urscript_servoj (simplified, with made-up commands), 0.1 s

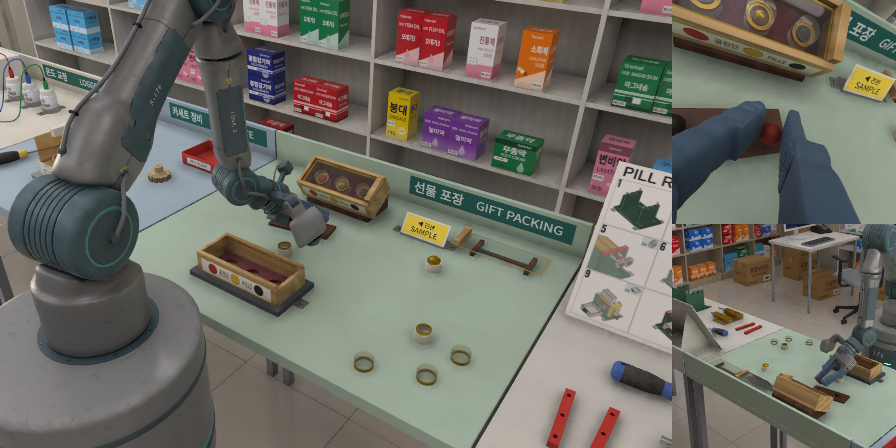R joints -3 43 133 31 -50 165, 585 -74 898, 72 -36 -59, -32 -93 18, 20. Torso joints 221. Base. Camera -410 -631 1574, 76 40 -52, 47 -88 2
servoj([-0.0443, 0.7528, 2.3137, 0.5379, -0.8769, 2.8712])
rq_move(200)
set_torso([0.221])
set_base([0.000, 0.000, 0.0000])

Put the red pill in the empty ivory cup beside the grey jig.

servoj([-0.1195, 0.7154, 2.3123, 0.8206, -0.8182, 2.7617])
rq_move(206)
set_base([0.000, 0.000, -0.0001])
